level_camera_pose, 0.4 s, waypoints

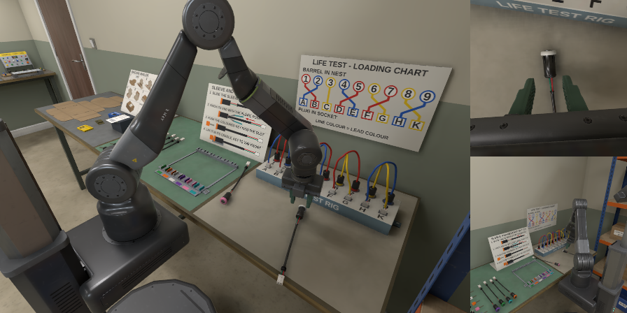R 197 524 604, 11 97 23, 89 0 -45, 38. Base. Camera 605, -1 51 86, 100 2 0
R549631401511597523589500455038 B500500500

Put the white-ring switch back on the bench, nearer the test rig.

R538600387511597523589500455038
